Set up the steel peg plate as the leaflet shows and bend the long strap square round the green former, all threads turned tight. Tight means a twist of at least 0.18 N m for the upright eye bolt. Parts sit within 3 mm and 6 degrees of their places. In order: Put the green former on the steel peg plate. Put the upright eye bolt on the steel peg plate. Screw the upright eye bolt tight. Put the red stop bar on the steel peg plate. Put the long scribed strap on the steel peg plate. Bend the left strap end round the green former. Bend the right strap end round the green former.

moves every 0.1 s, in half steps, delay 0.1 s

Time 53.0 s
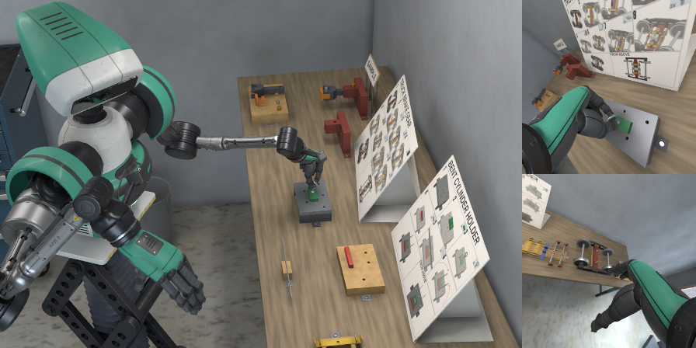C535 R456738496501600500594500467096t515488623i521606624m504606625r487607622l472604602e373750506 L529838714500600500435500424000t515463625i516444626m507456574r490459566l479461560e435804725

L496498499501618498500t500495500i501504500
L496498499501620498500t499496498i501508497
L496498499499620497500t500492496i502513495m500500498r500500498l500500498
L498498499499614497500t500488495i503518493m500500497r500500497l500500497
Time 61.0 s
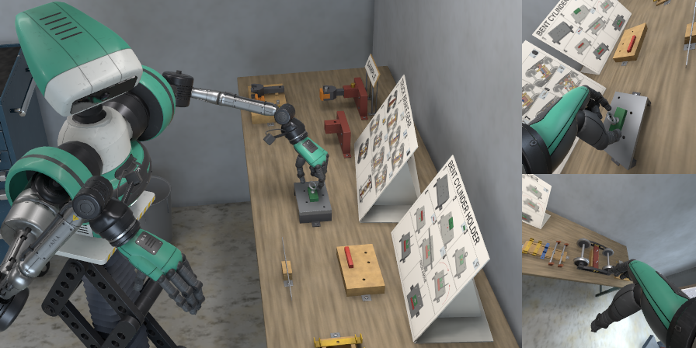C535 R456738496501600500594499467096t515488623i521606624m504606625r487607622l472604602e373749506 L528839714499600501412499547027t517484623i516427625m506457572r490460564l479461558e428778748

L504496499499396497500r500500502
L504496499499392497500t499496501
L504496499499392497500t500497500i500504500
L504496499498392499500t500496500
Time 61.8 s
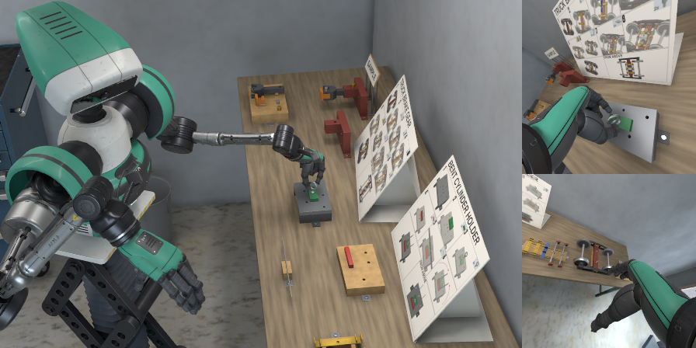C535 R456738496501600500594499467096t515488623i521606624m504606625r487607622l472604602e373749506 L529838715500600499442499418013t515473624i515433625m506457574r490460566l478461559e435803725

Lt500496500i500504500
L498498499502498501500t500496500i500504500
Lt500496500i500504500
L502498501500500500500t500496500i500504500
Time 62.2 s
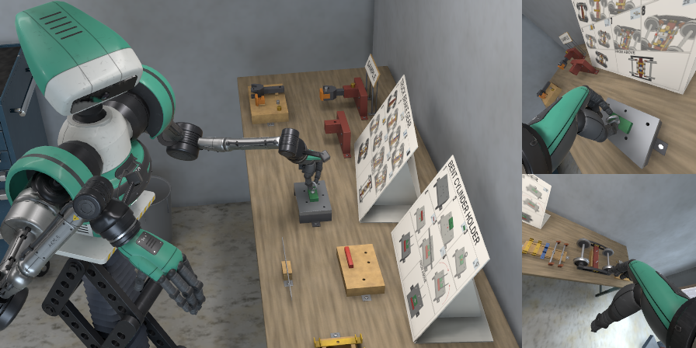C535 R456738496501600500594499467096t515488623i521606624m504606625r487607622l472604602e373749506 L528838714500600500448500414007t515469624i516437625m506456574r490460566l478461559e437804723

L502500501500518500500t500496500i500504500e489490522
L500500500500558500500t500496500i500504500
L497500501500592500500t500496500i501505500
L496498501501608498500t500496500i501505500
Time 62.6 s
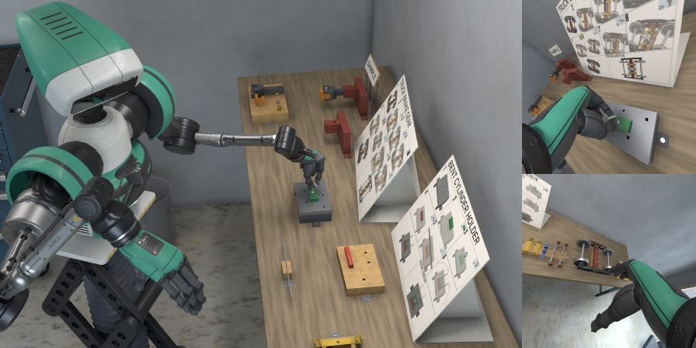C535 R456738496501600500594500467096t515488623i521606624m504606625r487607622l472604602e373749506 L529839714499600500428500430000t515464624i516441625m506456574r490460566l478461559e434802728

L498498499499610497500t500495500i501505500
L498498499499610497500i500505500
L499498497499608497500t499498499i500505498
L499498497501604498500t500493497i502510496m500500498r500500498l501500499
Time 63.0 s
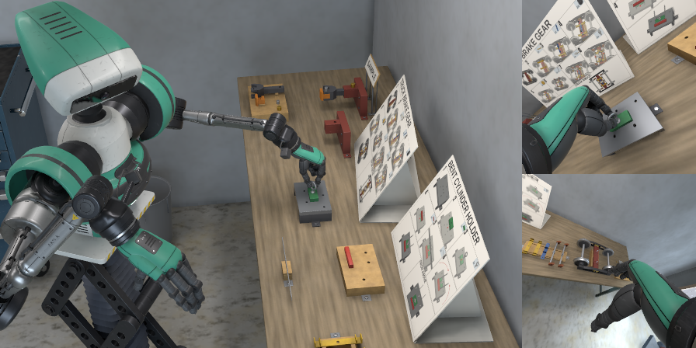C535 R456738496501600500594499467096t515488623i521606624m504606625r487607622l472604602e373749506 L528839714499600501400499509000t516461625i516443627m506456574r490460566l478461559e424786744

L498498499501600498500t501489495i503516493m500500497r500500497l501500497
L500496500499598497500t501489495
L498496499498600499500m500500497r500500497e551484498
L498494499498604499500m500500497r500500497l500500498
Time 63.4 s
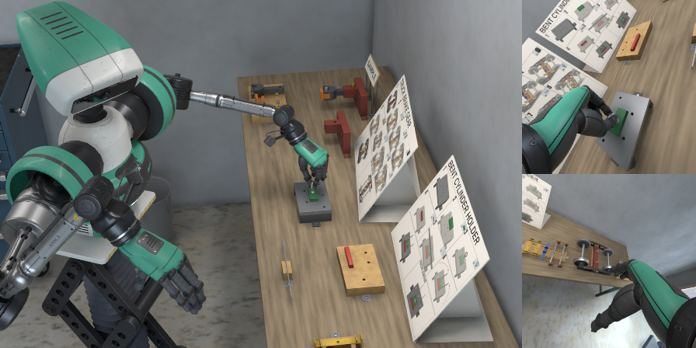C535 R456738496501600500594500467096t515488623i521606624m504606625r487607622l472604602e373749506 L528839714500600502424499565000t516457623i517448625m506456571r490460563l479461557e429777749

L499494497498608499500t500491497m500500497l500500498
L498494499498608499500m500500497r500500497l500499498
L498494499501610498500t501491497m500500497l501499498
L498494499501610498500i502510496m500500497r500499497l500499498
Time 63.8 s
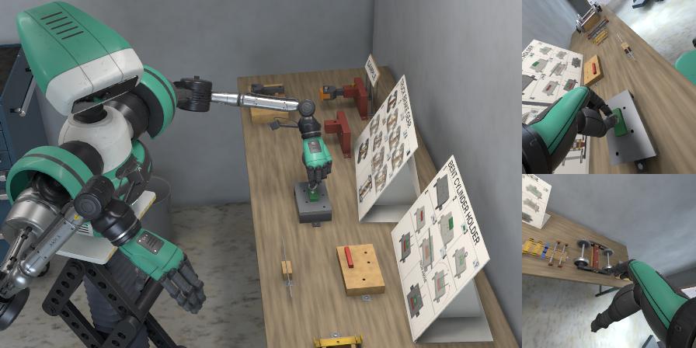C535 R456738496501600500594500467096t515488623i521606624m504606625r487607622l472604602e373749506 L528839715500600500488500599000t515457623i517449624m506456568r490460560l479460554e445777744

L498494499503610499500
L498494499503610499500t502490497m500500497l500499498
L498494499502602501500r499499498
L498492499502566501500
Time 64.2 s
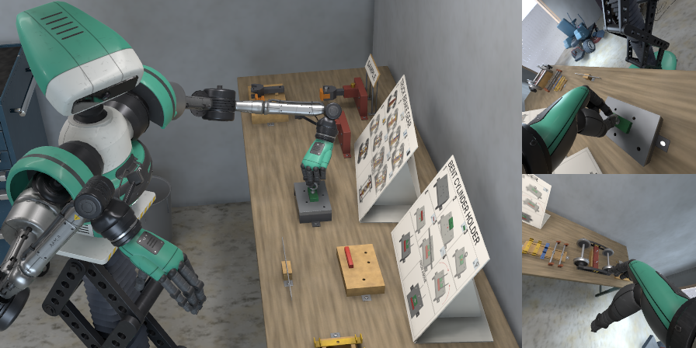C535 R456738496500600500594500467096t515488623i521606624m504606625r487607622l472604602e373749506 L528839715501600499567500574000t515458623i517449624m506456564r490459557l479459552e466778728

Lm500499499
Lr500498499
L497494501502500501500
hold
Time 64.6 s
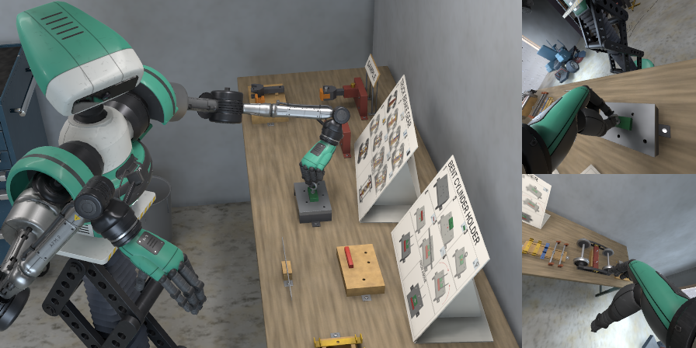C535 R456738496500600500594500467096t515488623i521606624m504606625r487607622l472604602e373749506 L528839715501600499575500566000t516459624i517449624m506455563r490458556l478458551e468778726

hold
L498496499503458499500t501491497i501507497
L497498501501416498500t500497499i500502499
L496498501500394500500t500501500i500499500
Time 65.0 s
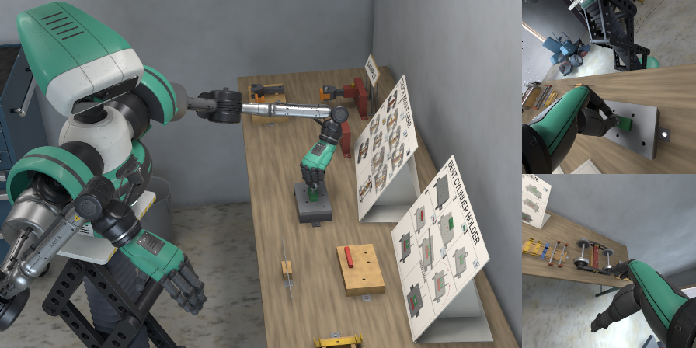C535 R456738496500600500595500467096t515488623i521606624m504606625r487607622l472604602e373749506 L528839715501600500556499583000t515459624i517450624m506455563r490457556l478458551e464779730

L496498501498390499500t501501500i500498500
L497498501498392499500t501501500i500497500
L500498500498394499500t502501499i500497500e407474566
L501500498498394499500t502505500i499494501m500500502r500501501l500501501
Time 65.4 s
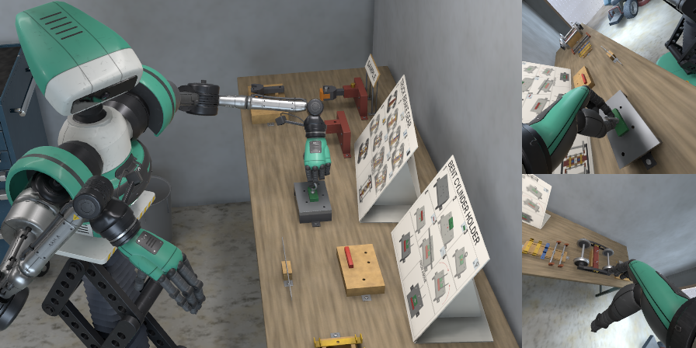C535 R456738496501600500594500467096t515488623i521606624m504606625r487607622l472604602e373749506 L528839715500600501485499599000t513462624i517447624m506455563r490457556l478458551e446777743

L499500497498392499500t503513500i498487501m500499504r500501502l500501504
L496498499498394499500t503520500i498482501m500500505r500502506l500501503
L499496497499398497500t503520499i498484500m500501506r500501504l501501506e431510513
L503498497499402497500t501510499i499486500m500501504r500501507e435556487
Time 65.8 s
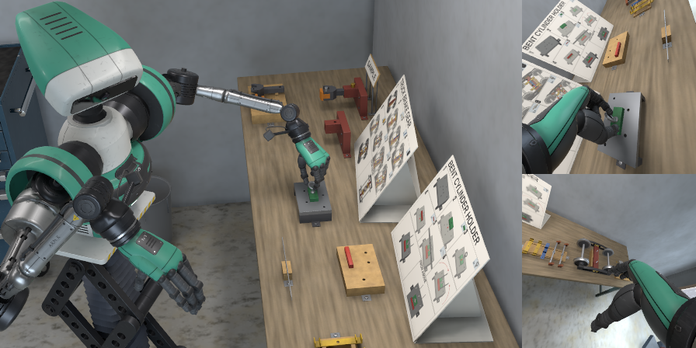C535 R456738496501600500594499467096t515488623i521606624m504606625r487607622l472604602e373749506 L527840715499600501429498570018t516477624i516433625m506455567r490459560l478460554e434773749

L505500497499402497500t499501500i499491500r500501505e447574470
L505498497499400497500t499496501i500499501m500501504r500501504l500500502
L503498497501398498500i500503501
L503500499500394500500i500504500r500500501l500501501
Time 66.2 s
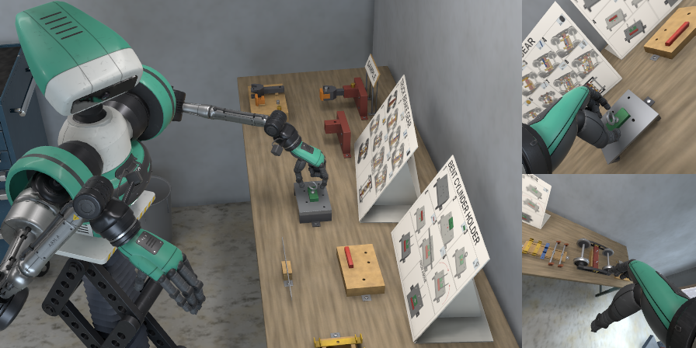C535 R456738496501600500594499467096t515488623i521606624m504606625r487607622l472604602e373749506 L528840714500600500400500508026t515481624i515423626m506456572r490460565l479460559e424785745

L503500499500392500500
L503498499500392500500t500495500i500506500
L503500499502394501500i500505500
L504500499501394503500i500505500
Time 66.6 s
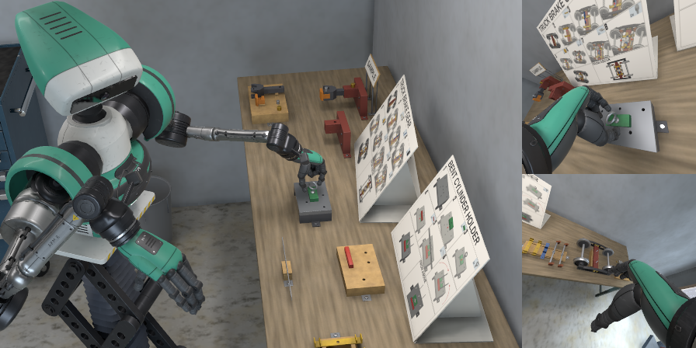C535 R456738496501600500594499467096t515488623i521606624m504606625r487607622l472604602e373749506 L528840714500600499422499437021t515478624i515428626m506457574r490460566l479461559e428799733

L503500499501394503500t500496500i500506500
L503500499501416503500t499496500i500506500
L502502501502456501500t499496500i500506500
L501502503502486501500t500495500i501506500
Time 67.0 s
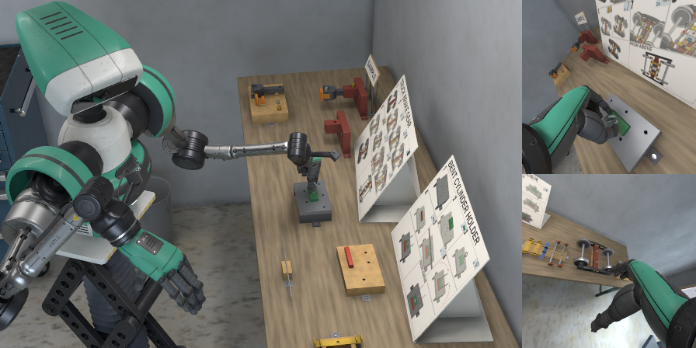C535 R456738496501600500594500467096t515488623i521606624m504606625r487607622l472604602e373749506 L529840714501600500476500403011t515473624i515436626m506457574r490460566l479461559e442807715

L501502504t500495500i501506500
Lt500495500i500506500
Lt500495500i500506500
Lt500495500i501506500
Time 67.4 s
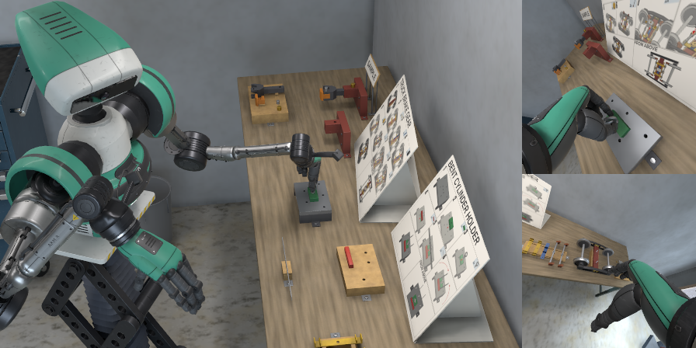C535 R456738496501600500594499467096t515488623i521606624m504606625r487607622l472604602e373749506 L529841715500600500478500403003t515468625i516442626m506457574r490460566l479461559e442807714

Lt500495500i501506500
Lt500495500i501505499
hold
Lt501490496i502511496m500500499r500500499l500500499
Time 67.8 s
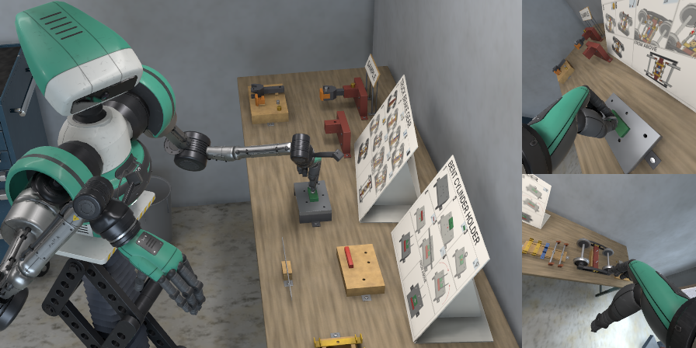C535 R456738496501600500594500467096t515488623i521606624m504606625r487607622l472604602e373749506 L529840715500600500477500403000t515463625i517449625m506457574r490460566l479461559e442807715

Lt503477490i504521490m500500497r500500497l501500498
Lt503479491i503518491l501500497
Lt504479490i503519489m500500497r500500497
Lt505477489i505522487m500500497r500500497l501499497
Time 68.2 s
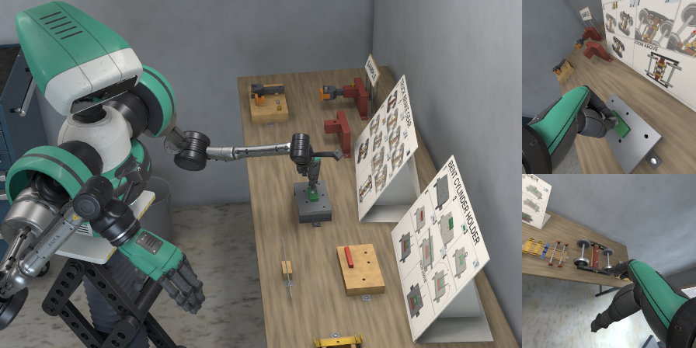C535 R456738496501600500594499467096t515488623i521606624m504606625r487607622l472604602e373749506 L529840715500600500477500403000t513458623i518452624m506457571r490460563l479461557e442807715

Lt505476488i505525485m500500497r500500497
Lt507473485i506529482m500500497r500500497l500500498
Lt508470484i507531480m500500497r500500497l500500498
Lt509470483i507532479m500500497l500500498
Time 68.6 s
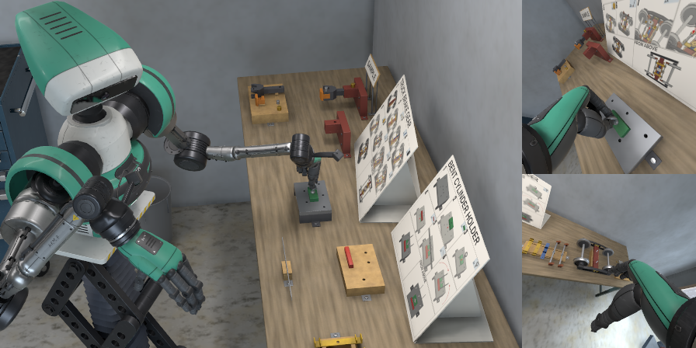C535 R456738496501600500594499467096t515488623i521606624m504606625r487607622l472604602e373749506 L529841715500600500477500403000t510457622i517452624m506457568r490460560l479461554e442807715

L502500501498518499500t510468481i508534477m500500497r500499498l500499498e489494520
L503500499498548499500t510467481i508534476
L501500498500572500500t511465479i508535474m500499498r499499498l500499499
L501500498500582500500t510471484i507530480m500499498l500499499
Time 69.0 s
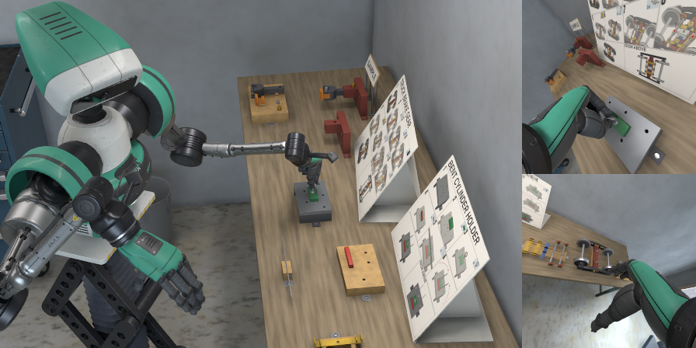C535 R456738496501600500594499467096t515488623i521606624m504606625r487607622l472604602e373749506 L529841715501600500451500413000t509457622i518454624m506456564r490459558l479460552e437805722

L501500498500582500500t509477490i505524487m500499498r500499498l500499498
L501500498500582500500t508481492i504520489m500499498e456458565
L499500497500582500500t509477489i505524486m500499499r500499499l500499499
L499500497499582502500t507483493i503518491r499498499
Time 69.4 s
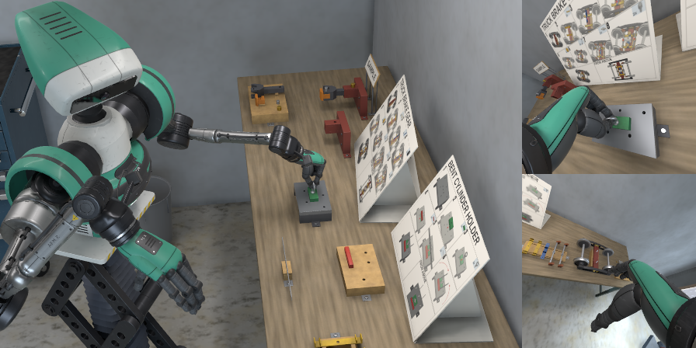C535 R456738496501600500594499467096t515488623i521606624m504606625r487607622l472604602e373749506 L529841714500600501415501448000t510458622i517453624m506455562r490458556l478459550e429800731

L499500497500582500500t507480491i504520489
L498500499500582500500t508476489i505525486m500500501
L496500499500582500500t508474487i505527484
L496500499500582500500t508470484i506531480
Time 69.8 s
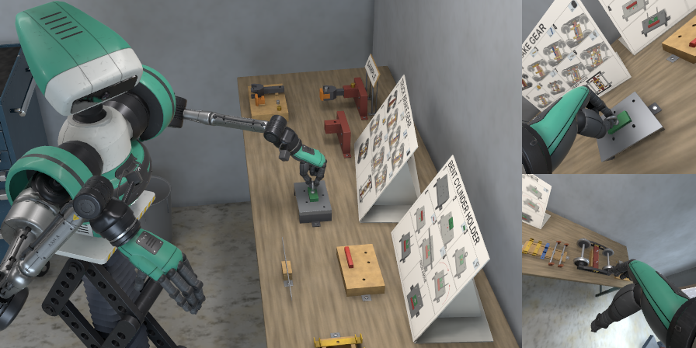C535 R456738496501600500594499467096t515488623i521606624m504606625r487607622l472604602e373749506 L529841714500600501400500504000t511458622i517453624m506455562r490457555l478458550e425789742

L498500499500582500500t509467481i508534476r500500501
L498500499500582500500t510463478i509537473e533462515
L496500499500584500500
L496500499500584500500
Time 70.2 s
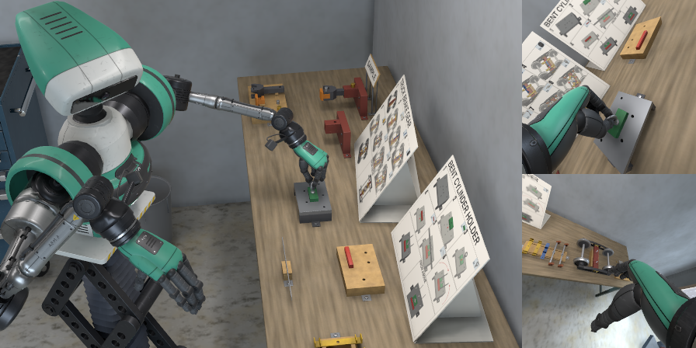C535 R456738496501600500594499467096t515488623i521606624m504606625r487607622l472604602e373749506 L529841714501600501418500557000t511459623i517454624m506455563r490457556l478458550e429777748

L496500499499584502500
L496502499499584502500
L500500500500470500500t509461477i509537473e479500506
L500500500501438498500
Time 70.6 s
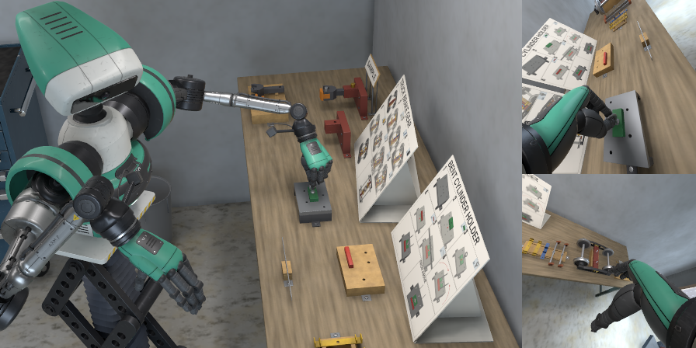C535 R456738496501600500594499467096t515488623i521606624m504606625r487607622l472604602e373749506 L529840714500600501458499591000t514460623i517453624m506455563r490457556l478458550e439777746

hold
hold
hold
L499498497500512500500
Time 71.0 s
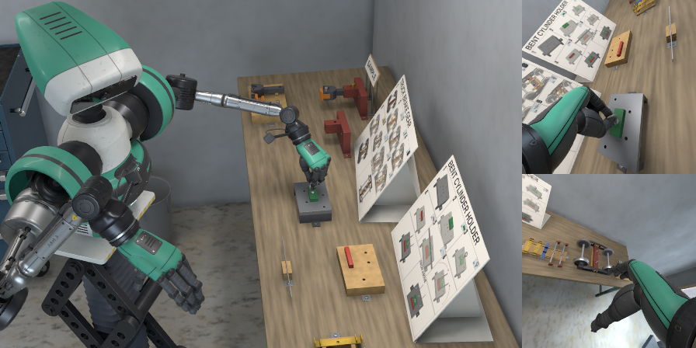C535 R456738496501600500594499467096t515488623i521606624m504606625r487607622l472604602e373749506 L528841714501600501433500575000t511458622i517453624m506455563r490457556l478458550e434777748

L499498497500526500500
L499498497500532500500
L497498497500534500500
L497498497502534501500
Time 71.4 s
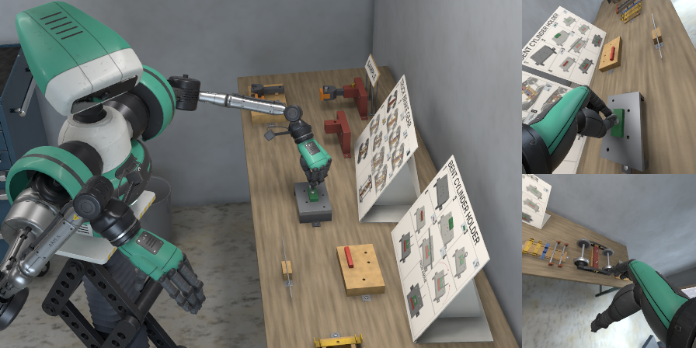C535 R456738496501600500594499467096t515488623i521606624m504606625r487607622l472604602e373749506 L528840714501600501449500586000t512459623i517452624m506455563r490457556l478458550e437777747

L497500497502534501500
L497500497500534500500i509538473
L496500499499532502500
L497500497499526502500
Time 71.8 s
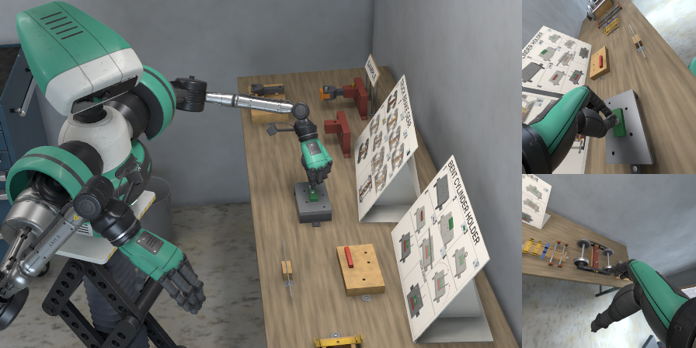C535 R456738496501600500594499467096t515488623i521606624m504606625r487607622l472604602e373749506 L528840714501600501469499595000t514459623i517452625m506455563r490457556l478458550e442778745

L495500496500518500500
L495500496500514500500
L495500496500512500500
L498498499500498500500
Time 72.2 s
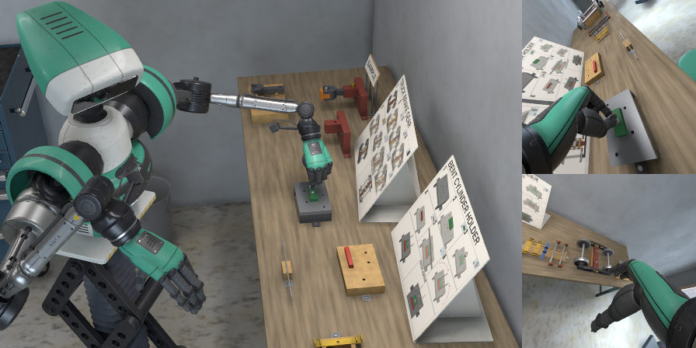C535 R456738496501600500594500467096t515488623i521606624m504606625r487607622l472604602e373749506 L528840714501600501478499598000t515460624i517451625m506455563r490457556l478458550e444778743

Li509539472
hold
hold
hold
L496498499500514500500
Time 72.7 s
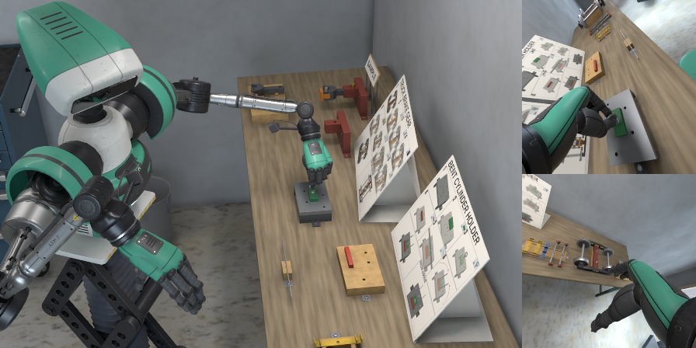C535 R456738496501600500594500467096t515488623i521606624m504606625r487607622l472604602e373749506 L528840714501600502475499597000t515460624i517452625m506455563r490457556l478458550e444778744

L492498498500526500500
L492498498500530500500
L490498497500530500500t506460476
L490498497500522500500
